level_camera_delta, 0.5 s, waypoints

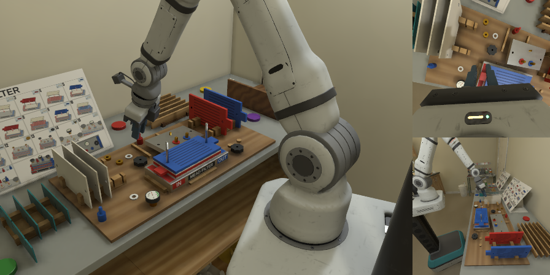R -189 510 902, -24 93 26, 40 -16 91, 20. Base. Camera 703, 1 50 86, 100 -1 0

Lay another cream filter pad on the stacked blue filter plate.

R354534481464544479500 B500500500
